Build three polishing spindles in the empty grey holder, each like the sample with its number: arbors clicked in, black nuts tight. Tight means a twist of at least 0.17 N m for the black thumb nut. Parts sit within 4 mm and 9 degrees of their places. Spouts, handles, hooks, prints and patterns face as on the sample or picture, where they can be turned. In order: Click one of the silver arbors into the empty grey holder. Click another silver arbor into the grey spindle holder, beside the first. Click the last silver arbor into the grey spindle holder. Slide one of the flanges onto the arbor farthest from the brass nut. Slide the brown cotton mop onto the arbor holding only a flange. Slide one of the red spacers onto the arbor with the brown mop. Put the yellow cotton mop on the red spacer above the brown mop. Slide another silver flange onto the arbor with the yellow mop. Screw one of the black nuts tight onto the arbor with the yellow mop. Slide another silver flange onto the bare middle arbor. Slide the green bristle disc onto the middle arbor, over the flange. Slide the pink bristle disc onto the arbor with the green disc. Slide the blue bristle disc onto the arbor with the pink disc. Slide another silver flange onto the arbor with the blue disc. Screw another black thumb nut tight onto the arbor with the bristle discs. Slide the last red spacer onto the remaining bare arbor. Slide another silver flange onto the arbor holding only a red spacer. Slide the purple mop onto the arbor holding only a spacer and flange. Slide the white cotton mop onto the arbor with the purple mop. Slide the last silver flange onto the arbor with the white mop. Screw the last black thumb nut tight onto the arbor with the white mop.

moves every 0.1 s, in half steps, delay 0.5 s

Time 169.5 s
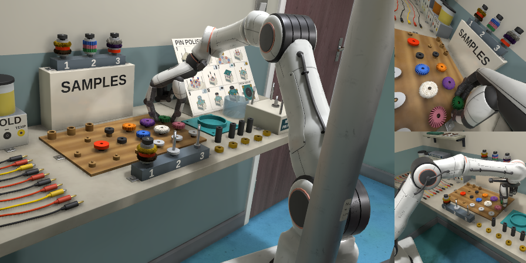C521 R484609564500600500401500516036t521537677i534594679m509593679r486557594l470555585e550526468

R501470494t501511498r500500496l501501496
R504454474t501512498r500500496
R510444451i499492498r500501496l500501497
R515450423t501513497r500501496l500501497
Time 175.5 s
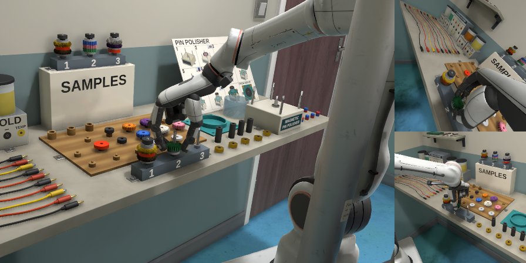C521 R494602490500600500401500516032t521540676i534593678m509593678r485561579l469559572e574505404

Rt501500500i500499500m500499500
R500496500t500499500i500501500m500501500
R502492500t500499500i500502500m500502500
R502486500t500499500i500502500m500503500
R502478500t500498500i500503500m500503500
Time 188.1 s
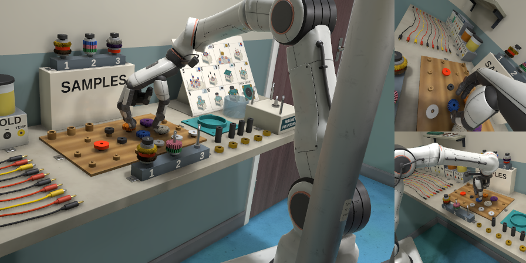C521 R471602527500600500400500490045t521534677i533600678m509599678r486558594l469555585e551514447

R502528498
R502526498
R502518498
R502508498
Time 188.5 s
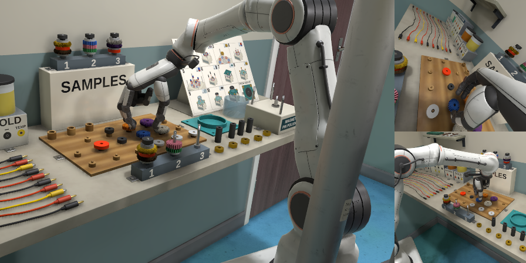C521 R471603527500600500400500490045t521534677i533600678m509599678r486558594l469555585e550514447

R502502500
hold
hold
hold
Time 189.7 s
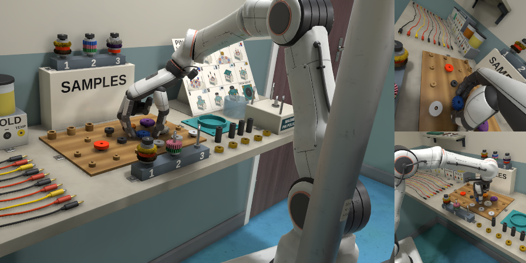C521 R471609527500600500400500490045t521534677i533600678m509599678r486558594l469555585e550514448

R502500498t500505500i500496500m500496500
Rt500505500i500496500m500495500
Rt500499500i500496500m500501500
Ri500495500m500501500
Rt500507498i500499499m500497499r500500499l501500499
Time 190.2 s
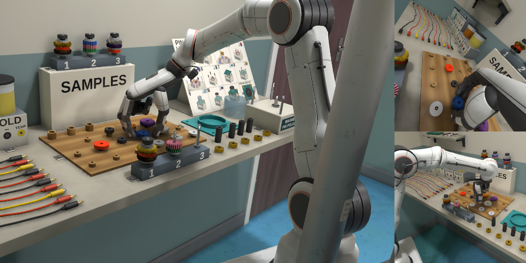C521 R471609527500600500400500490038t521537677i533597678m509596678r486558594l469555585e550514448

Rt501514497i500498499m500494498r500500496l501501496
Rt501510498i500500499m500496499
R502496500t501509498i499497499m500496499r500500496l501501496
R502486500t501510498i499495499m499495498r500500496l501501496
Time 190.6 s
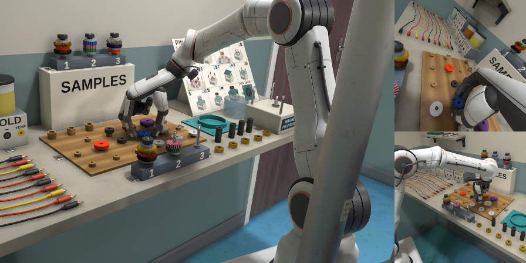C521 R471609526500600500400500490037t521536677i533593678m509596678r486558594l469555585e550514448

R502472498m499494498r500501496
R507450491t501511498r500501496l500501497
R514434479r500501496l500501497
R530434456t501510498r500501496l500501497
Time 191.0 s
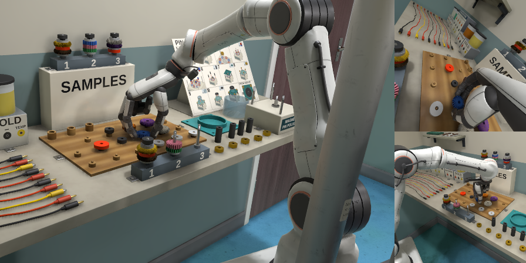C521 R471609527500600500400500490034t521540676i534595678m509595678r486558589l470556581e550514448

R546448436t501511497r500501496l500501497
R555460422t501513497i499494499m500493498l500501497
R557468419t501514497r499502498
R557472419i499493498m500492497r499502498
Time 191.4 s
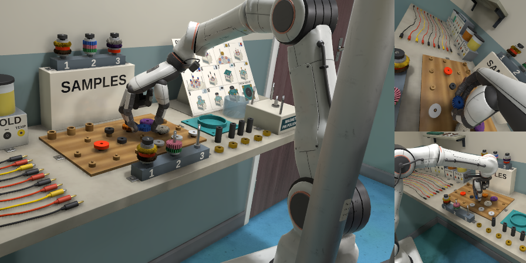C521 R472600525500600500400500490034t522540677i533594678m508595678r486558584l470558576e552512444

R555474419t501514496
R551476424
R546480432
R530498458
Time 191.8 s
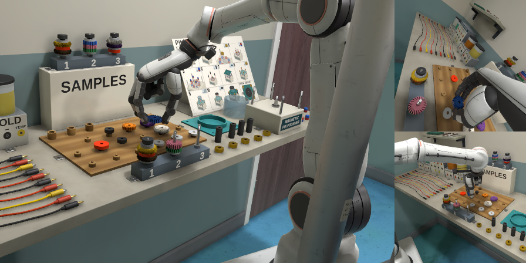C521 R482591509499600501400499491033t522540676i533594678m508595678r486560580l469559573e562506427

R516514481
R504514496
R502504500t501510498i500496499m500495499
hold
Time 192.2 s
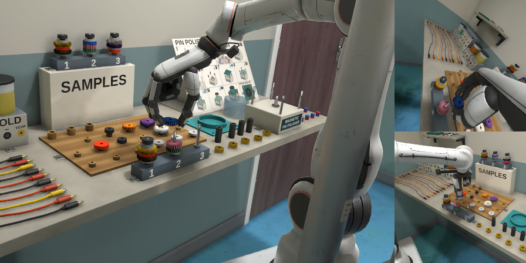C521 R493586492499600501400499491033t521540676i533594678m509594677r485561579l469559572e571504409

hold
hold
hold
R500500500
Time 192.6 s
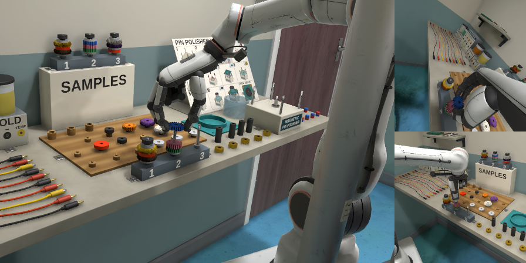C521 R495588490500600500400500490033t522540676i533594678m509595677r485561579l469559572e572504407

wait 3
R502502502t501514497i499493499m500492498
R500506502t501515496m500492497
R500506502
R502506500
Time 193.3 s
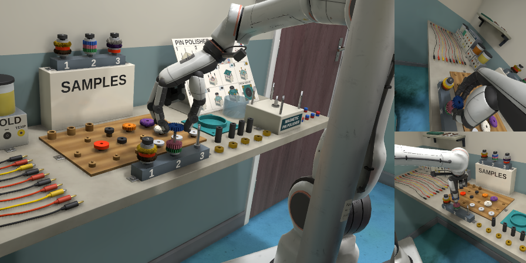C521 R495588490500600500400500490034t521540676i534594678m509595678r485561579l469559572e572504408

R502506500
R502506498
R500506498
R500508500
R502510500
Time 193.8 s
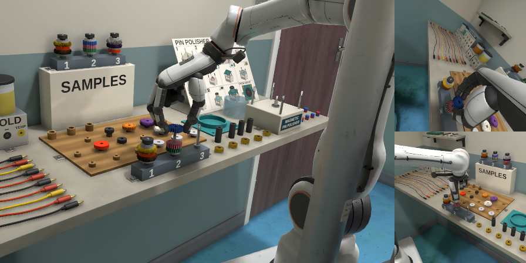C521 R495589490500600500400500490033t521540676i534594678m509594678r485561579l469559572e571504408

R502510500
R502508500
R502508500
R502510498i498492498
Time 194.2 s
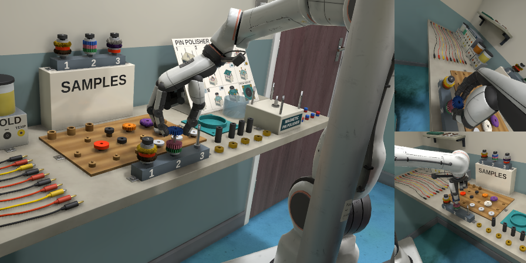C521 R494591490500600500400500490033t521540676i534594678m509594678r485561579l469559572e571504409

R500510498
R502498500t502517496m500491497
R502498500t502519495i499492497
hold
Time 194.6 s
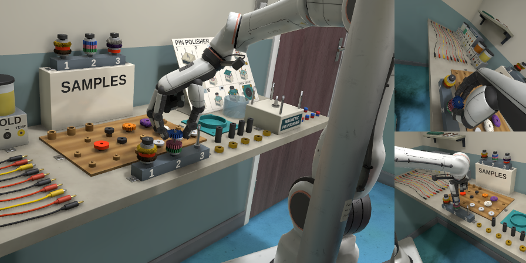C521 R495593491500600500400500490033t521540676i534594678m509594678r485561579l469559572e571504409

hold
hold
hold
hold
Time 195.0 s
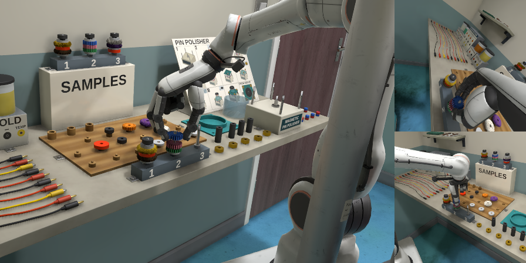C521 R495594490500600500400500490033t522540676i533594678m509594677r485561579l469559572e571504409

R500500498
R502502498t501515497i499493499m500492498
R502504498
R502506500
R500510500m500492497
R500510500
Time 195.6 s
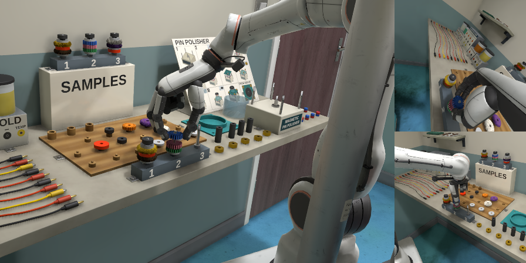C521 R495594490500600500400500490033t522540676i533593677m509594677r485561579l469559572e571504409

R502510498
R502508498
R502504500
hold
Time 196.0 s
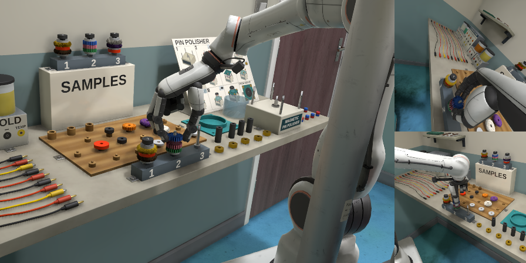C521 R495595490500600500400500490033t522540677i533594678m509594678r485561579l469559572e571504410

R502500500
hold
Rt501514496i499494498m500493497
Rt500506499i500497499m500497499
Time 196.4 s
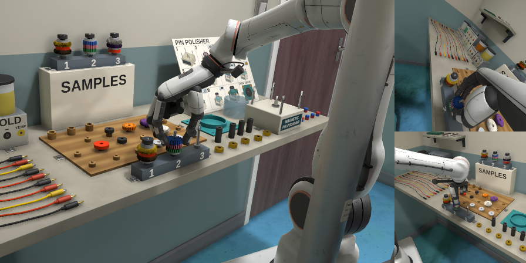C521 R495597490500600500400500490033t521540677i533593678m509594678r485561579l469559572e571504410

R500498500t500499500i500501500m500500501
R500496500t500499500m500501500
R502496500t500499500i500502500m500502500
R502490500t500498500i500502500m500502499
R502482500t500497500i500504500m500504500
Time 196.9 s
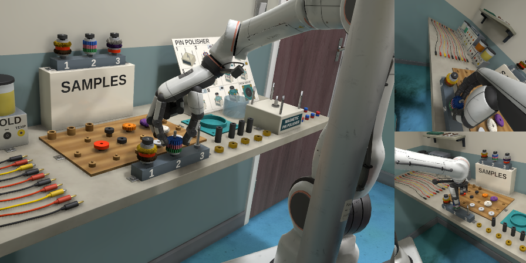C521 R495597490500600500400500490033t521539677i534594678m509594678r485561579l469559572e571504410

R497474506500510500500t500497500
R493468513500522500500i500501500m500501500r500500504l501498505
R490474519500528500500r500498505l500498504
R488486523502532500500i500500501r501497510l500497508
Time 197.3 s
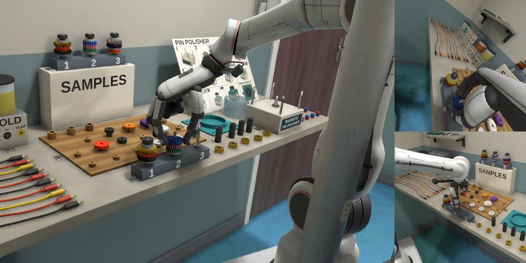C521 R495596490500600500400500490038t521537677i534596678m509597678r485561579l469559572e571504410

R488496525502534500500i500501500r501499506l500499505
R488500525502534500500r500500505l501500504
R488502525502534500500r499500503l501500502
R490502523502534500500r499500503l501500502
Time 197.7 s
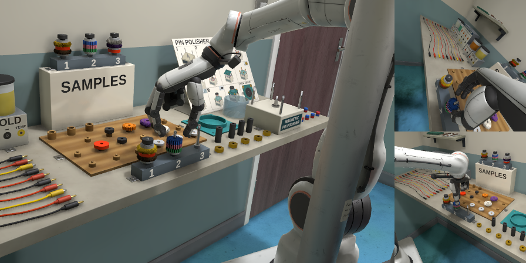C521 R493591493500600500400500504043t521534677i534598678m509599678r486560583l469558576e572504407

R490500523502534500500l500500502
R490500523502534500500r500499502l500500502
R488502525502534500500
R488502525502534500500l501499501
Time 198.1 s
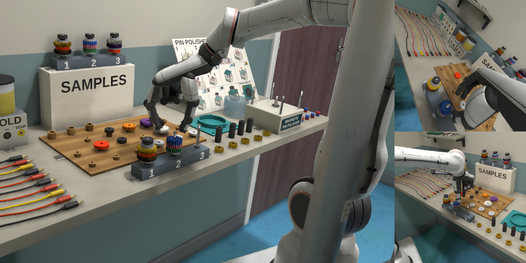C521 R490590499500600500404501529043t521534677i534599678m509599678r486558590l469556581e573505406

R488502523502534500500
R488504523504534500500
R488508523504534500500
R488514525502534500500
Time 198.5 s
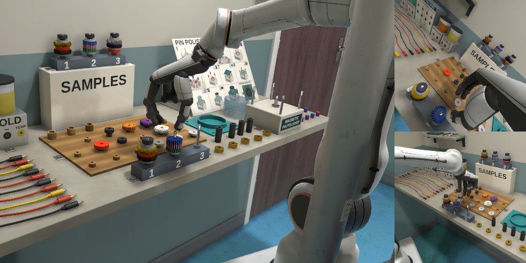C521 R488591504500600499415501553043t521534677i534599678m509599678r486557593l469556584e573505407

R488526523502532500500
R490538521502530500500
R495540514502520500500
R498532504
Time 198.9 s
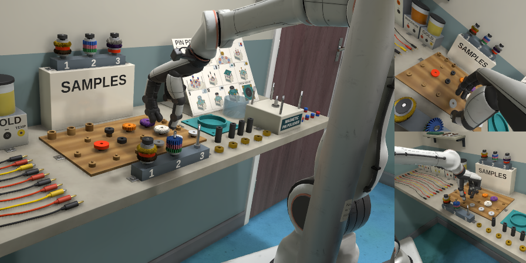C521 R485592509500600500432500573043t521534677i534599678m509599678r486557594l470555584e572504409

R500520500
hold
hold
hold
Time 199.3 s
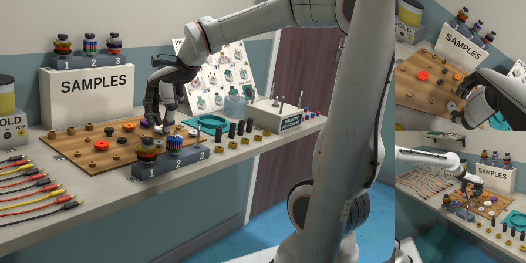C521 R483599514499600500449500586043t521534677i534599678m509599678r486557594l470555584e569504413

R504508498t500503500i500497500m500497500
R504518498t500504499i500499500m500499500
R504528500t501511498i499496500m499496499r500500497l501501498
R502530500t500501500i500501500m499500500r500500501l501500500
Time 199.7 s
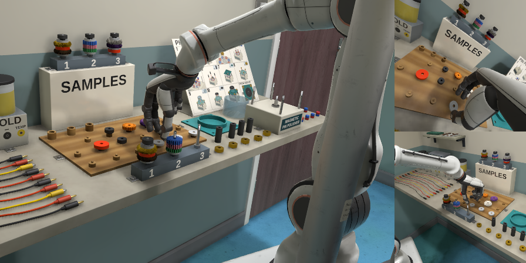C521 R482602514499600500449499586043t521534677i534599678m509599678r486557594l470555584e568504414

R502528500t500506499i500497499m500497499r500500499l500500499
R502520500t499495501i500499500m500500501r500500502l500499502
R502510500l500500501
Ri500500501m500501501r500500501
hold
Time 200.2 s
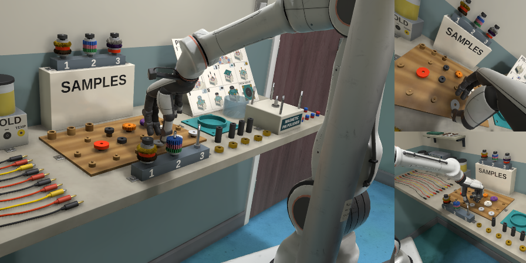C521 R483606514499600500449500586033t522542676i533596678m509596677r486557592l470556583e567504415

hold
Rt501505500i500495500m500495500
Ri500494500
Rt500505500i500494500m500494500
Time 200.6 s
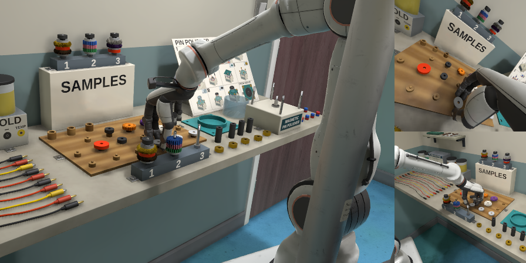C521 R483610514499600500449499586036t521538676i533595678m509596678r486557594l470555585e566504416

Rt500504500i500494500m500495500
Rt500499500i500499500m500494500
Rt500505499i500497499m500498499r500500499l501500499
Rt501512497i499495498m500497498r500500496l501500496
Rt501515496i499494498m500496497
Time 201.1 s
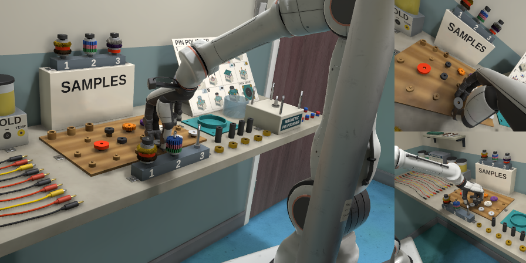C521 R483610514499600500449499586028t521541677i533590678m509591678r486557594l470555585e566504416

R502492498r500500496l501501496
R502480500t501514497i499492498m500493498r500500496l501501496
R502456498t501513497r500500496
R505432494r500501496l500501497
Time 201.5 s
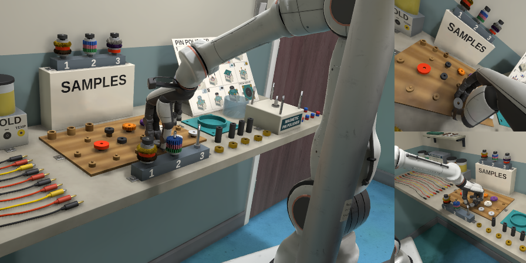C521 R483610514499600500449499586026t521542677i534588678m509589678r486557593l470556583e566504416

R510416483t501515496m500493497r500501496l500501497
R519416464r500501496l500501497
R529426444r500501496l500501497
R539444425498500498500
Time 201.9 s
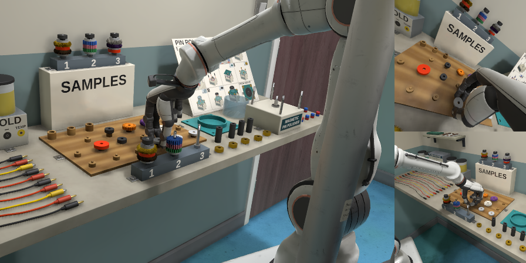C521 R483606514499600500449499586024t521543677i534588678m509589678r486557587l470557578e567504415

R541466417r499502498l500501498
R541488421
R529508444
R514524473t502515496r500502499
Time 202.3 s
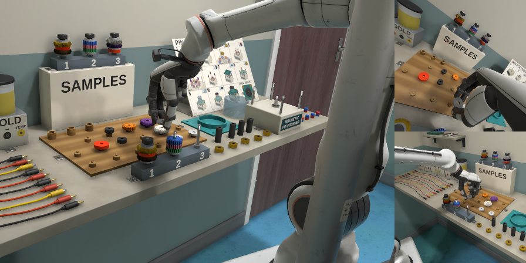C521 R487589507499600501449498586024t521543677i534588678m509589678r486558582l470558574e576505405

R505526492
hold
hold
hold
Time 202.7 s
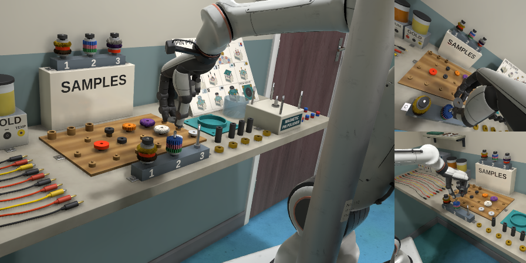C521 R494585491499600502449498586024t521543677i534588678m509589678r486559580l469559572e590509393

hold
R500502500t502521494i498489497m499490496
R498504500t502522493i498488496
R498506502t502523493
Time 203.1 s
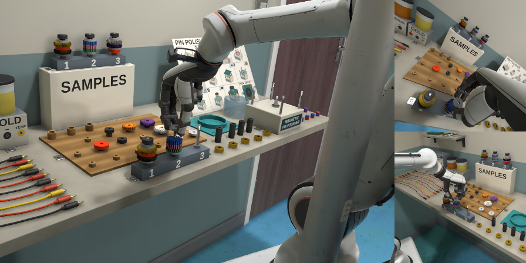C521 R495588490500600500449500586024t522543677i534588678m509589678r486561580l469559572e590509393

R500506502m500490496
R500508500
R502506500
R502506500
R502506500
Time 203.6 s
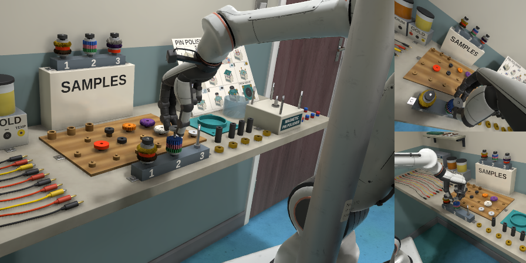C521 R494589490500600500449500586023t522544676i534588678m509588678r486561580l469559572e589509394

R500508500
R500508500
R502508500
R502508500
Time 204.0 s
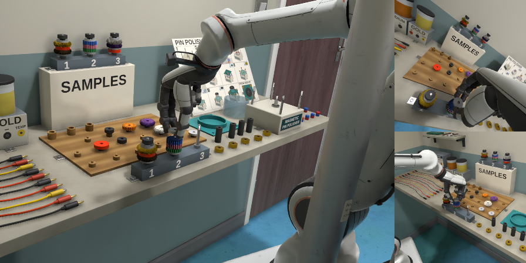C521 R494591490500600500449500586023t522543676i534588678m509588678r486561580l469559572e589508394

R502506500
hold
R500500500
hold
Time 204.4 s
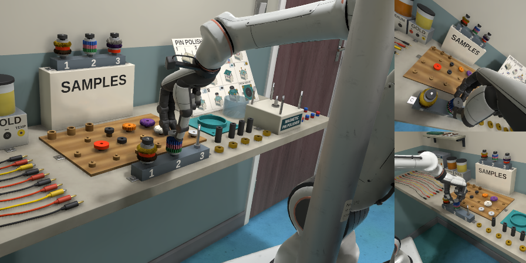C521 R494592490500600500449500586023t522543676i534588678m509588678r486561580l469559572e589508394

R502500500
hold
hold
hold
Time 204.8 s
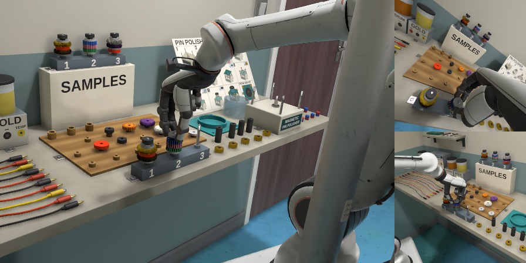C521 R494593490500600500449500586023t522543676i534588678m509588678r486561580l469559572e589508394

R500498500t501516496i498492498m500493498
Rt500505499i500498499m500498499
Rt500499500i500501500m500501500
R502494500t500499500i500501500
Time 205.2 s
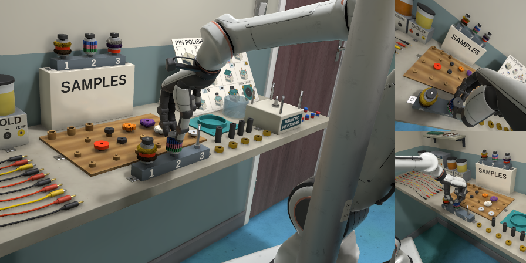C521 R494593490500600500449500586023t522543676i534588678m509588678r486561580l469559572e589508394

R502486500t500499500i500502500m500502500
R498476504t500498500i500502500m500502500
R483462515500504500500t500497500i500504500m500504500
R464456527500506500500i500503500
R440478541500508500500m500502500
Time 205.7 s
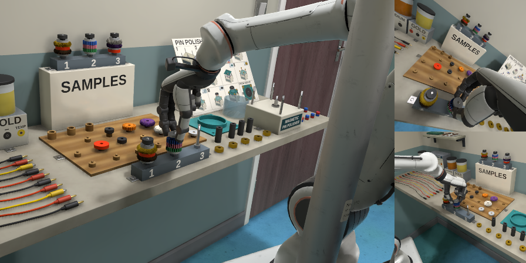C521 R494593490500600500449500586027t522541677i534589678m509590678r486561580l469559572e589508394

R425510554500512500500i500501500r500499502l501498503
R417528559500512500500t500501500r500495505l500498505
R417530559502512500500i499501500r500497508l501496506
R417530559502512502500r500499505l501499507
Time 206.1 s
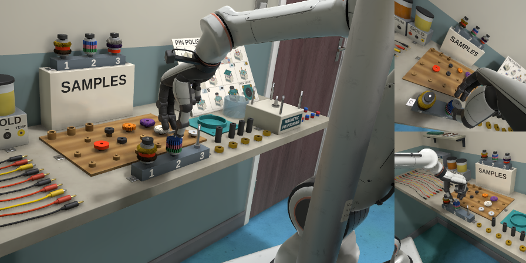C521 R492586492500600500451500587034t521538677i534593678m509593678r486561580l469559572e586507397

R417528559502512502500r500500503
R419528557504512502500r500500503l500501504
R419528559504514502500
R425526554502512502500r500500503l500500502
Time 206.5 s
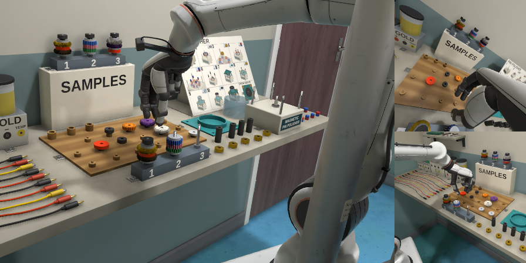C521 R475588504501600499458501591035t521538677i534594678m509594678r486557584l469557576e569504413

R432524548502510502500r500500503
R459524529r500500503l501499501
R483522513504504502500
R498512504
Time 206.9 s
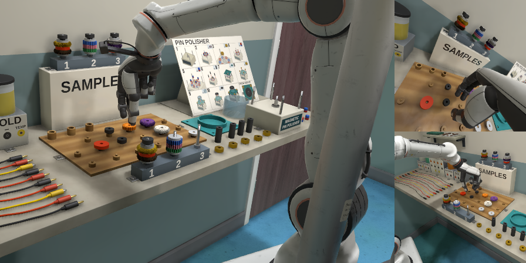C521 R457594517501600499467501594034t522539677i533595678m509594678r486557589l469556582e550508427

R502504500502500502500r500500501
hold
hold
hold
